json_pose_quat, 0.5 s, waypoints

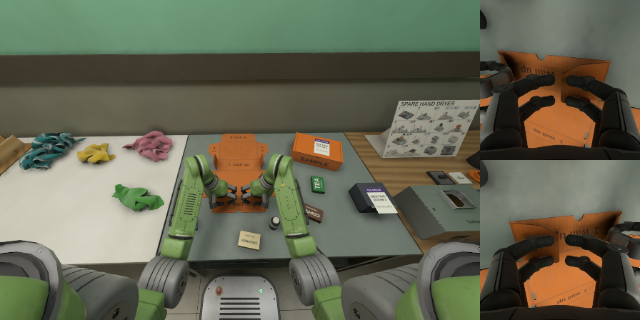R 439 -48 36, 0 34 -94, -1 94 34, 14, tips 18 -15 130, 18 15 131, -18 15 131, -18 -18 132. L 438 56 36, 1 -34 -94, -1 94 -34, 14, tips 18 15 130, 18 -15 131, -18 -15 131, -18 16 131. Base. Head 0 50. Camera 110 0 698, 65 0 -76, 0 -100 0
{"right": {"position": [0.439, -0.048, 0.036], "rotation": [0.001, 0.005, -0.985, -0.175], "gripper": 0.014, "thumb": [0.018, -0.015, 0.130], "index": [0.018, 0.015, 0.131], "middle": [-0.018, 0.015, 0.131], "ring": [-0.018, -0.018, 0.132]}, "left": {"position": [0.438, 0.056, 0.036], "rotation": [0.003, -0.007, 0.985, -0.173], "gripper": 0.014, "thumb": [0.018, 0.015, 0.130], "index": [0.018, -0.015, 0.131], "middle": [-0.018, -0.015, 0.131], "ring": [-0.018, 0.016, 0.131]}, "base": [0.000, 0.000, 0.000], "head": [0.000, 0.868]}

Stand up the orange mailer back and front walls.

{"right": {"position": [0.440, -0.099, 0.094], "rotation": [0.004, 0.008, -0.992, -0.124], "ring": [-0.018, -0.015, 0.131]}, "left": {"position": [0.438, 0.106, 0.095], "rotation": [0.000, -0.008, 0.992, -0.124], "thumb": [0.018, 0.015, 0.131], "ring": [-0.018, 0.015, 0.130]}, "head": [0.001, 0.867]}
